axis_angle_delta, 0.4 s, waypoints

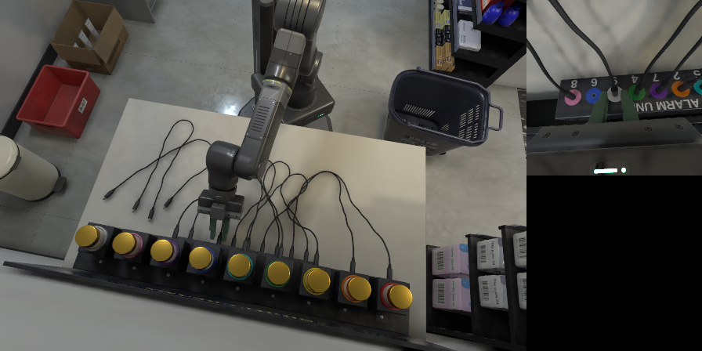R 490 -531 57, 56 -44 -71, 62 79 0, 21. Base. Camera 662 -495 882, -30 17 -94, 47 88 1

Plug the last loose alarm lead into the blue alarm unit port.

position: -7.2 2.7 9.3; rotation: -0.51 -0.86 -0.07 0.1
base: 0.0 0.0 0.0
